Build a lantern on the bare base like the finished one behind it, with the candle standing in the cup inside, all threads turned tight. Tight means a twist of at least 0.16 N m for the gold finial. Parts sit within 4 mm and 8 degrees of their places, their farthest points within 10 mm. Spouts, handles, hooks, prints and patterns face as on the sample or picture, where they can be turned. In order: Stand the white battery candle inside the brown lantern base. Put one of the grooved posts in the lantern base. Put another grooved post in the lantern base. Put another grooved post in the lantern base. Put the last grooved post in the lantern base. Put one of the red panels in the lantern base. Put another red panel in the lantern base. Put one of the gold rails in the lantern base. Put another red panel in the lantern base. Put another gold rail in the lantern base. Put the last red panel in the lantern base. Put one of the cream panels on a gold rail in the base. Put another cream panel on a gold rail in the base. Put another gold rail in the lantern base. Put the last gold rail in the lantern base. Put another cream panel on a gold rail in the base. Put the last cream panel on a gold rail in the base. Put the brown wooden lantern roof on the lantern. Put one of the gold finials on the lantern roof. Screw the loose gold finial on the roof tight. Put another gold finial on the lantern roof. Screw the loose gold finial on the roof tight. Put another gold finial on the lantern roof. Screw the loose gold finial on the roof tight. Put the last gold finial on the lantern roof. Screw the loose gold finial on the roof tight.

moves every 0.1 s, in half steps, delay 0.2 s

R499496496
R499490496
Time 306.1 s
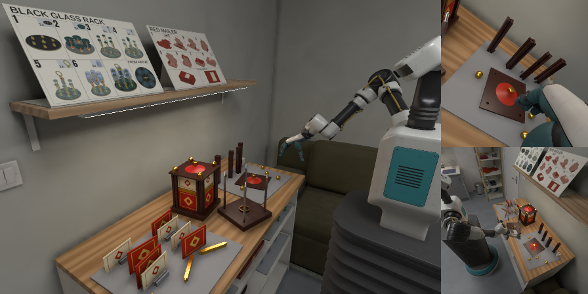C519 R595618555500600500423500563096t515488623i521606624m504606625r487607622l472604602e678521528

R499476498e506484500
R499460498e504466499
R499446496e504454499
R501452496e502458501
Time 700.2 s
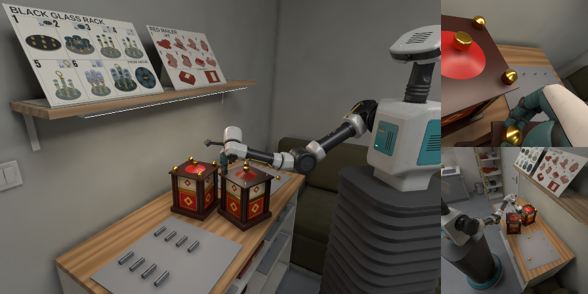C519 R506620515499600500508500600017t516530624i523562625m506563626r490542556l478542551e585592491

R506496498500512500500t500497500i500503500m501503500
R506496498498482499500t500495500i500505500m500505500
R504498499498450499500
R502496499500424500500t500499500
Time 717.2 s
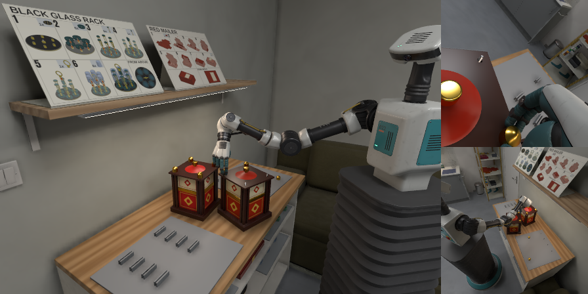C519 R507621515500600500484500401018t515529624i523563625m506564625r490540564l479539558e583589524

R503496497500512500500t501511497i500495499m499493498
R503496497500526500500t501509498i500496499m500494498r500500497l500500498
R504496499500552500500l500500498
R504496499502576499500m500495498r500501497l500500498
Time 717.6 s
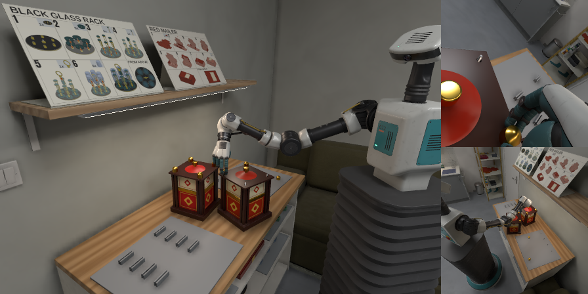C519 R507621515500600500479500402018t515530624i524562625m506563625r490540561l479540555e584591525

R504496499502596499500l500501498
R503496497501608502500t502511497m500494498
R503496497501614502500t503512497i499495499m500493498r499501499
R503496497500618500500t503513496i498494498m500492497l500501499
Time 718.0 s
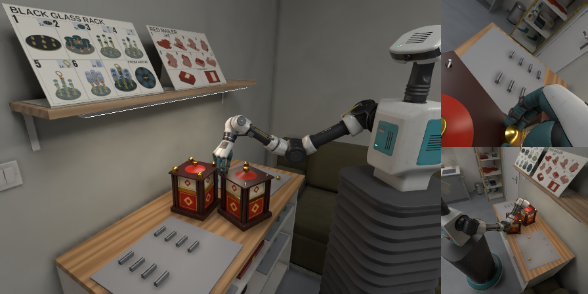C519 R507621515501600500432501427018t515530624i524563625m506563625r490541557l479540552e595605526

R501496498500616500500r500501499
R503496497502616499500r500501499
R503496497502618499500i499493498r500501499
R503496497502618499500
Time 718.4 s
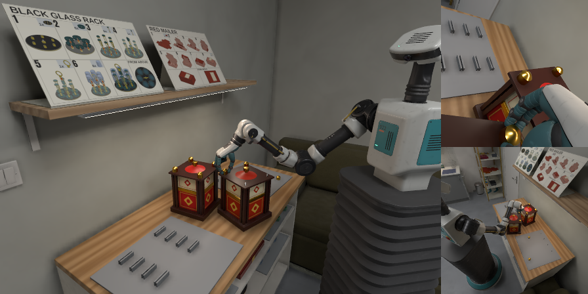C519 R507621515500600499400500497017t516530624i523563625m506563625r490542557l478542551e599613511

R503496497502616499500
R501496498501616498500
R501496498501616498500
R503496497501614498500t501511498i499494499m500494498r500501500
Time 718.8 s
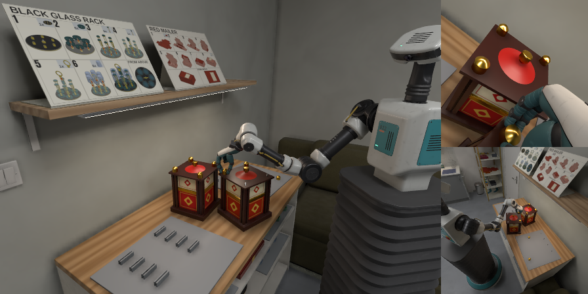C519 R507621515499600499428500570017t516530624i524563625m506563625r490542556l478542551e595608496

R503496497502606499500t501512497
R503496497502594499500t501510497i499495498m500495498
R504496499502570499500t501503499i499498499m500498499r500499500
R504496499500542500500t500499500i500501500m500501500
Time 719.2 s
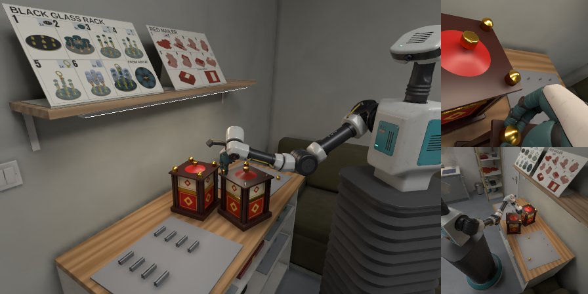C519 R507621515500600500495500600017t516530624i524563625m506563625r490543556l478542551e584592491

R504496499500510500500t500497500i500503500m500503500
R504496499500482500500t501496500i500504500m500504500
R503496497498450501500
R503496497498424501500t500499500i500502500m500503500r500499502l500499501
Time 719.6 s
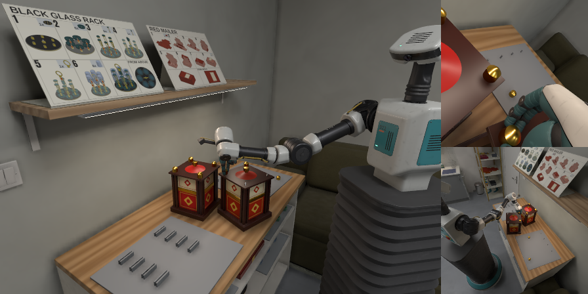C519 R507621515500600500518500598023t515527624i524565625m506565625r490542556l478542551e582588491

R503498497500402500500t499500500i500502500r500497503l501497503
R502496499500390500500t499500500r500499506l500498505
R502496499500386500500
R502496499501384502500r500499503l500500502
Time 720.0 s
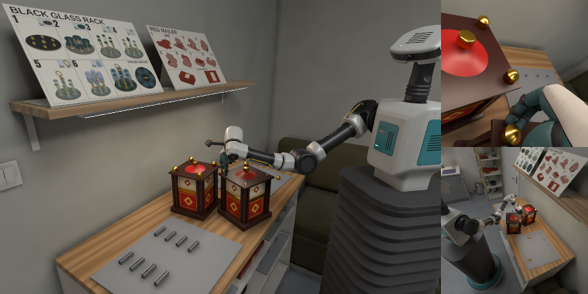C519 R507621515500600499465501594028t516525624i524568625m506569625r490540559l479539553e592604493

R504496499501384502500r500500502l501500502
R504496499501384502500r500500502
R501496498500384500500r500501503
R501496498500384500500r500500502l500500502
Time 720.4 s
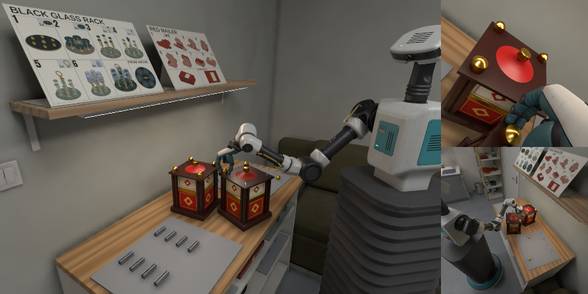C519 R507621515500600500409500541028t515525624i524569625m506569625r490540563l479539557e599612505

R501496498498384501500r500500502
R504496499498384499500l500500502
R504496499498384499500
R504494499498386499500t500504500i500496500m500495500
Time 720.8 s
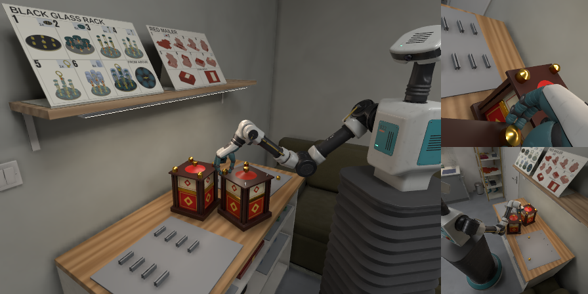C519 R507621515500600501407500463028t515525624i524569625m506569625r490540566l479539559e597609522

R502494499498394501500
R502494499498406501500t500504500i500496500m500495500
R503494497498430501500t500499500i500496500m500495500
R505494497500456500500i500498500m500499500
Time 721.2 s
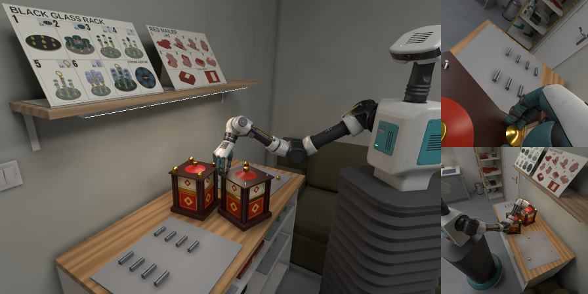C519 R507621515500600500457500410022t516528624i524565625m506565625r490540566l479539560e587595526

R506496498500488500500t500505499m500498499r500500499l500500499
R506496498500518500500t500512497i499498499m500497498r500500497l501500497
R504496501500552500500t500511498i499497499m500496498
R504496499502578499500t501510498i499496499m500494498r500500497l501501497
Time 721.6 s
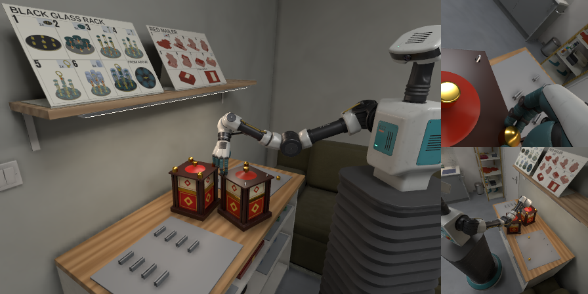C519 R507621515500600500480500402020t515528624i524563625m506563625r490540566l479539559e585591525

R503496497502598499500t502510498i499495499r500500497l501500497
R503496497500610500500t502509498m499493497l500500498
R503496497500614500500t503510497i499494498m499492497r500500497l500500498
R501496498501616502500t503512497i499494498m499491497r500500497l500500498
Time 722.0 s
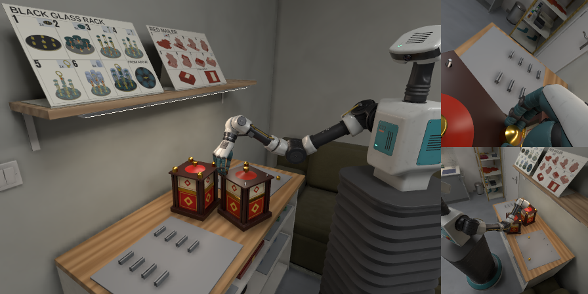C519 R507621515501600500431501427018t514530624i524563625m507563626r491540562l479539555e595605526

R501496498502616501500i499493498l500501498
R503496497502616499500t502513496m500492497r499501497l500501498
R503496497502616499500
R503496497502618499500
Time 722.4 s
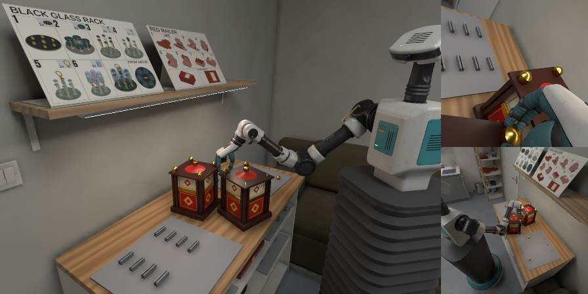C519 R507621515500600499400500497017t515530624i524563625m505562625r491540559l479540553e599613511

R504496499502618499500t504512497r500501499l500501499
R504496499501618498500
R501496498501618498500
R501496496503616497500t506513497r500502499
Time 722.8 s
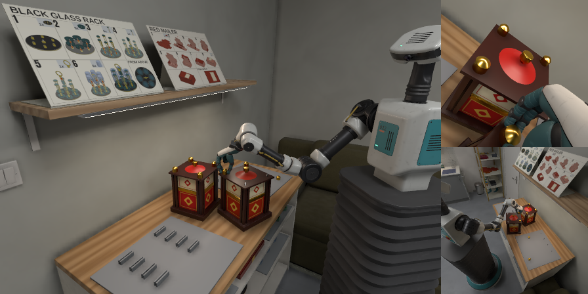C519 R507621515499600498428501569017t513530624i524563625m506562625r490541557l478541551e595608496

R501496496504608499500t508513497
R501494496502594499500t508510498i499495499m500496498r500501500
R503494497501570498500t503503499i499499499m500498499r500499500
R506494498499546498500t498499500i500502500m500499500
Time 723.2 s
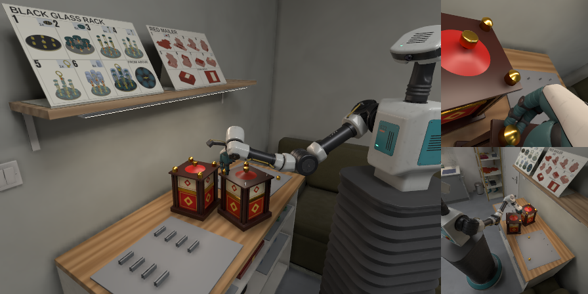C519 R507621515499600500495500600017t511530624i524562625m506562625r490543556l478541551e585593491

R506494498500524500500t498497500i500503500m500502500r500499500
Rt499495500i500505500m500504500
Ri500504500
Rt502498500m500504500r500499502l500499501
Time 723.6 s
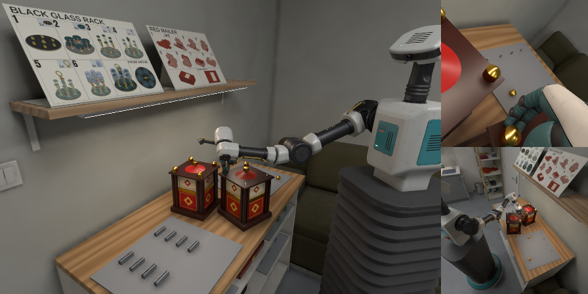C519 R507621515500600500523500597021t510528624i524565625m506564625r490542556l478541551e581585491

Rt504500500r500499506l500498505
R502496499500494500500r500499505l500499504
R501496498500482500500t503500500
R503496497500460500500r500500502l500500502
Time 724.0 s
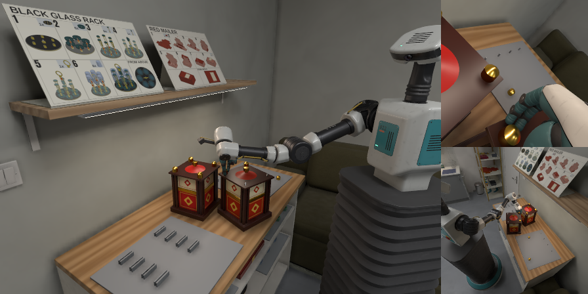C519 R507621515500600500523500597028t512525624i524568625m506568625r490540560l478540554e581585491

R503498497500436500500r500500502
R503498497500414500500r500500502
R504496499500398500500r500500502l501500502
R504496499501388502500r500500502
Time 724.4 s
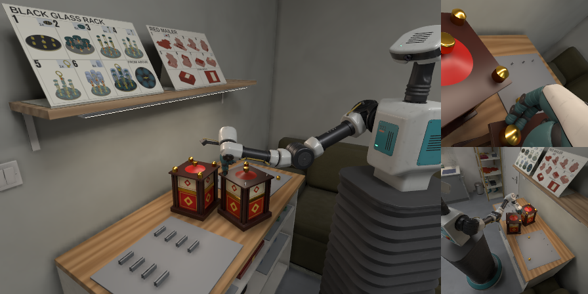C519 R507621515500600499491501600028t514525624i524568625m506569625r490540563l478540557e587597491

R504496499501384502500r500500502
R503496497500390500500t501504500i499496500m500495500l500499502
R502494499500398500500
R501496498501418502500t500504500i500496500m500495500
